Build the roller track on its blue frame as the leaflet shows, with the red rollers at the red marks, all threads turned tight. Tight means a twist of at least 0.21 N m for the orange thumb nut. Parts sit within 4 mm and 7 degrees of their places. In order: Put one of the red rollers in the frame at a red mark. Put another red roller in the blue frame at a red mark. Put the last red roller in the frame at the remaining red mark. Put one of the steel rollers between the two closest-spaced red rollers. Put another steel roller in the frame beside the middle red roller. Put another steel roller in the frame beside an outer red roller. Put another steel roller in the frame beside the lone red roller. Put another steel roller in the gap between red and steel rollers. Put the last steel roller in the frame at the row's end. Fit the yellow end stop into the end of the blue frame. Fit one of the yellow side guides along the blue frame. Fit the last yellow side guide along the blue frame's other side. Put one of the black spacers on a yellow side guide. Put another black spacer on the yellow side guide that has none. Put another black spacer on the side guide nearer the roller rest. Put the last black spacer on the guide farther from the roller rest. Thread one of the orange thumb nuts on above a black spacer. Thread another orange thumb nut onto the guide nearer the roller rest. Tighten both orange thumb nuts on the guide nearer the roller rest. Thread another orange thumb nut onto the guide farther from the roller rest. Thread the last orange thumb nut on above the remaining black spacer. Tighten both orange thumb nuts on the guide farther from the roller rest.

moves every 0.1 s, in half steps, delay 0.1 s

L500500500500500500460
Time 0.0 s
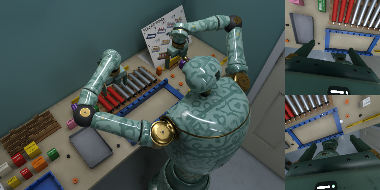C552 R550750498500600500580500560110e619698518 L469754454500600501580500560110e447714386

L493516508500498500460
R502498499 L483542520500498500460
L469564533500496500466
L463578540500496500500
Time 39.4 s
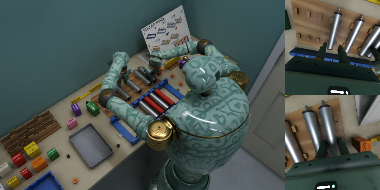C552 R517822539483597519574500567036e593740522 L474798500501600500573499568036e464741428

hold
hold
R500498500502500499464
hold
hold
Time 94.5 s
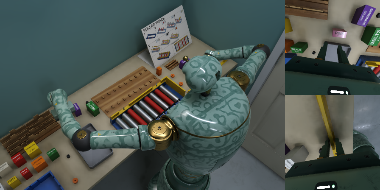C552 R608824533500600500571500430019e668737509 L403797430501600501580499560032e444737371

hold
R500500500500500500481
hold
hold
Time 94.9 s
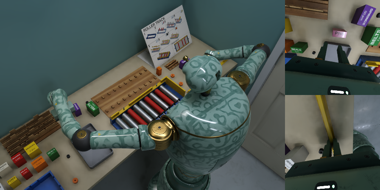C552 R608824533500600500571500430007e668736509 L403797430501600501580499560032e444736371

hold
R500494500
R500466500 L500496500500500503500
R502434499 L500492500498500504500
R500410497
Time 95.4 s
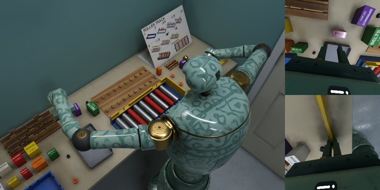C552 R608819533499600500571500430007e669736509 L403797431500600501580500560032e444736370

R496398495
R482400483
R465414466
R443446447499502498500
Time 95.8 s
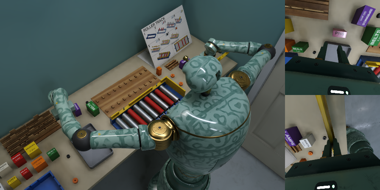C552 R605798530499600500571501429007e673733505 L403796431499600500580500560032e444736371

R427476432499504498500
R421494427500504500500
R420498425500504500500e427482549
R420500425e410482550
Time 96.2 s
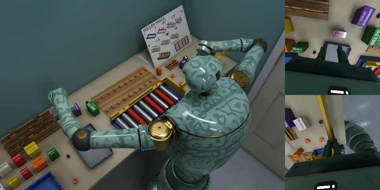C552 R589793516500600500568500427007e663730513 L403796431499600500580501560032e444736371

R419500425500502500500e400488547
R418500424500504500500
R418498424501504502500
R418500424500504503500
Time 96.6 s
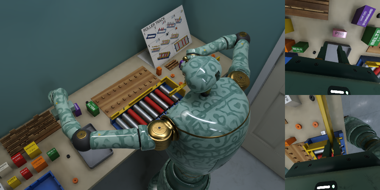C552 R571793500501600500566500425007e641728524 L403796431499600500580500560032e444737370

R418500424
R418500424500502500500
R418500424500504500500
R418500424
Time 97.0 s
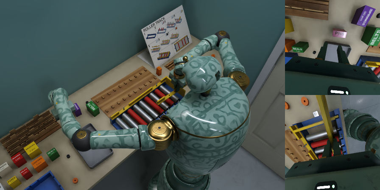C552 R554793483501600500564500423007e614729527 L403796431499600500580501560032e444736370

R418498424498504501500
R418500424500504500500
R421500427501504502500
R429500435
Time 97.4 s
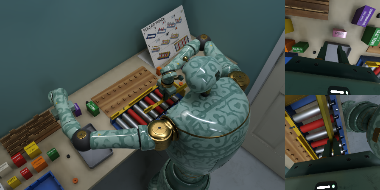C552 R534793465501600500561500421007e582731518 L403796431499600500580500560032e444736370

R445500449498502501500
R470498470
hold
hold
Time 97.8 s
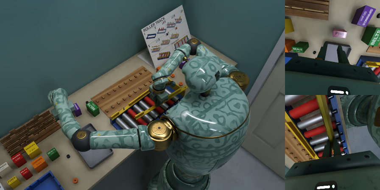C552 R526793458500600499560499420007e574731513 L403796430499600500580500560032e444736370

R500500500
hold
R500498500502500499500 B493504506
B483509517
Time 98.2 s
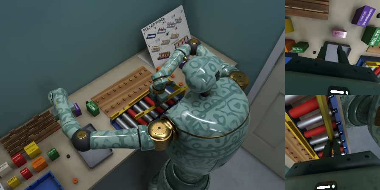C552 R526794458500600499561499420007e574732513 L403796430499600500580500561032e444736370

B473514526
R502496489 B469516530
B470515528
B477512522
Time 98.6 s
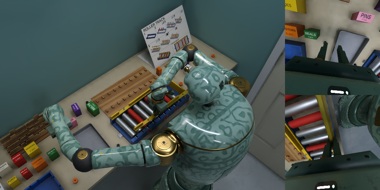C552 R524793440500600500567500426007e568731500 L404796402499600500574500567032e449736350

B488506511
hold
hold
hold
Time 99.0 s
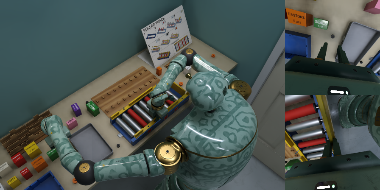C552 R524794434500600500569500427007e565731493 L405796393499600500573500569032e452737337

hold
R502514496
R502530499
R502534499
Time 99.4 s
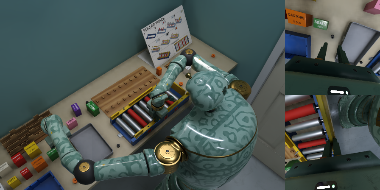C552 R524796433500600500569500428007e565732493 L405796392499600500572500569032e452736337

R502526499
R502514499
hold
hold
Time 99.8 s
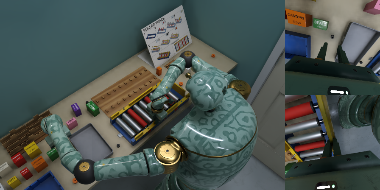C552 R524801433500600500569500427007e565736492 L405796392499600500572500569032e452736337

hold
hold
R502498499
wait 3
R492500510500500500500
R484500521499500503500
R484504521
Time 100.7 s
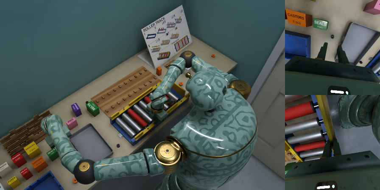C552 R523801434500600500569500428007e565736493 L405796392499600500572500569032e452736337

R490508515
R495506507500500500500
hold
hold
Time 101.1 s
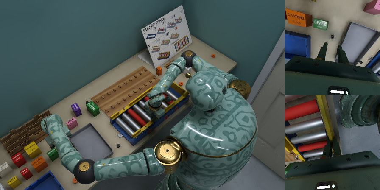C552 R521803438499600499569500428007e566737494 L405796392499600500572500569032e452736337

hold
R502500499
R500504500
R500508500
R501506502
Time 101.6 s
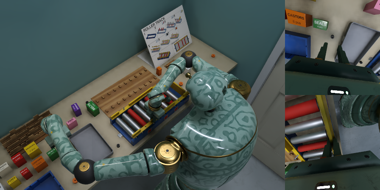C552 R520803438499600499569500428007e566737494 L405796392499600500572500569032e452736337

R501504502500498500500
hold
R502502499
R502502499502502499500
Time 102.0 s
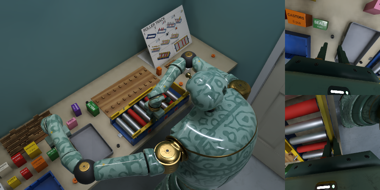C552 R520805438499600498569500428007e566738494 L405796392499600500572500569032e452736337

R502502499502504499500
R502502499
R503502498500502500500
R502504499
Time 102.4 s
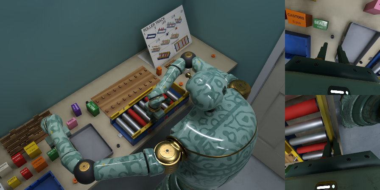C552 R521806438499600499569500427007e566738494 L405796392499600500572500569032e452736337

R500506500500500500500
R500508500
R502508499
R502508499
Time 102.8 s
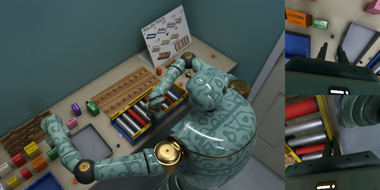C552 R521807438499600499569500427007e566739494 L405796392499600500572500569032e452736337

R502508499
R500508500
R500508500
R502508499
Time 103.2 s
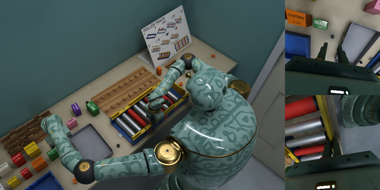C552 R520810438498600499569500427007e566741493 L405796392499600500572500569032e452736337

R502508499
R502508499
R500506500
hold
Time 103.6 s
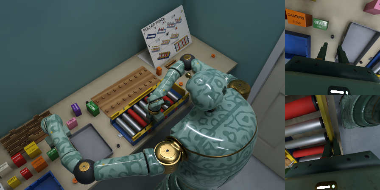C552 R521811438500600500569500427007e566742493 L405796392499600500572500569032e452736337

hold
R502498499500500500500
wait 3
R500500500500500500513
hold
hold
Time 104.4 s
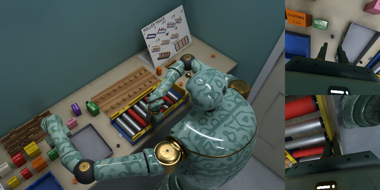C552 R521811438500600500569500427019e566742493 L405796392499600500572500569032e452736337

hold
R502488499 L502506499
R502458499498500501500 L502526499
R502438499 L502544499
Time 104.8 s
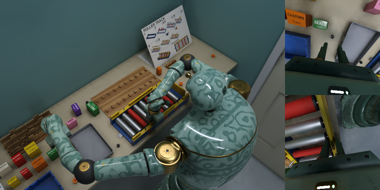C552 R521811438500600500569500427020e565741493 L405797392499600500572500569032e452737337

R502438499 L502558499
R503450501 L502560499
R500474500 L502548499
L502530499
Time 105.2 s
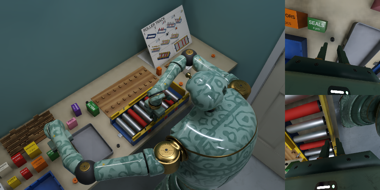C552 R521797438499600499569500427020e566733494 L405810392499600500572500569032e452742339

L502514499
hold
hold
hold
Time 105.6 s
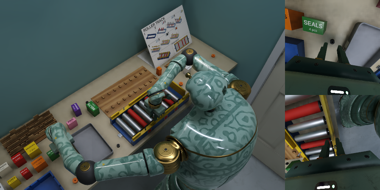C552 R521797438499600499569500427020e566733494 L405813392499600500572500569032e452743339

hold
L500514500
L500532500
L502536499
L501534497
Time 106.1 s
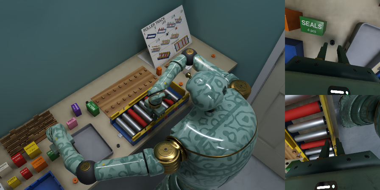C552 R521797438499600499569500427020e566733494 L405817392499600500572500569032e453745340

L500528500
L502526499
L500514500
L500504500
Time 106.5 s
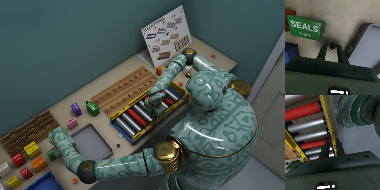C552 R521797438499600499569500427020e566733494 L405824392499600500572500569032e453748342

hold
L502498499
L502498499500500500468
hold
hold
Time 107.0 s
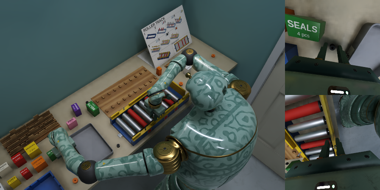C552 R521797438499600499569500427020e566733494 L405824392499600500572500569023e453748341

hold
R503498505 L500494500
R513496530 L500470500
R522496561 L500440500
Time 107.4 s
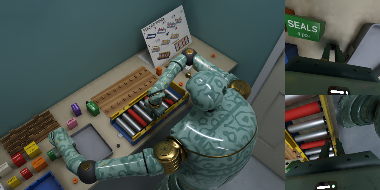C552 R521797438499600499569500427020e567733494 L405824392499600500572500569015e453748341

R531494584 L503416501
R533492596 L505404504
R535492600 L517410518e497460495
R535492600500500500500 L534424538
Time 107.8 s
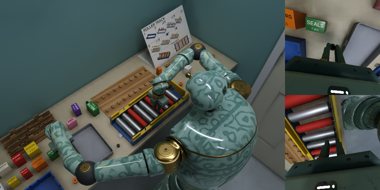C552 R527796455499600499569500427020e580730503 L405807393499600501572500569015e452741338

R533492601 L550452559
R533492601 L561480573
R533492601 L566496577
R535492600 L566500577
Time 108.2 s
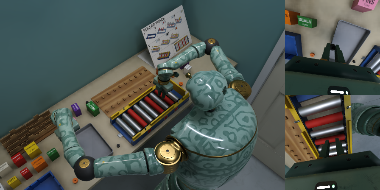C552 R534795478499600498569500427020e599728510 L415796404499600500572501569015e452736342

R534490598 L566500577
R532492595 L566498577
R527494582 L566500577
R520494562 L566500577
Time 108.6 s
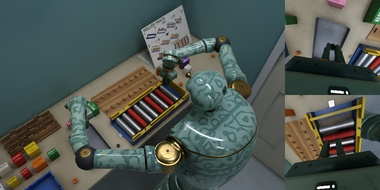C552 R542793499499600498569499427020e612726512 L430796422499600500572501569015e451736352

R513496534 L564498578
L564498578e511490570
L566500577
L566500577
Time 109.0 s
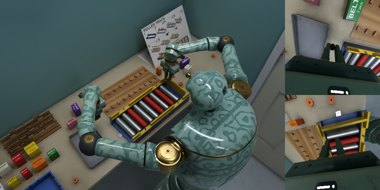C552 R545792508499600498569499427020e616726512 L446796441499600500572501569015e453735372

L566498577
L566498577
L565500576
L559506570
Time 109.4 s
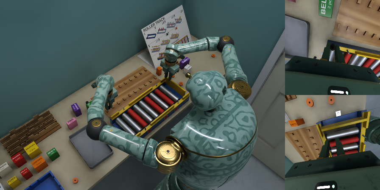C552 R544792508499600499569499427020e616726512 L459796457500600500572500569015e458735385

L540520548
L520530523
L509524507
R500498500
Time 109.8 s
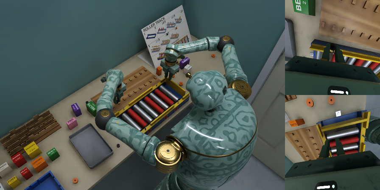C552 R545793508499600499569500427020e616726512 L468800468500600500572500569015e465737396

hold
hold
L499498498
hold
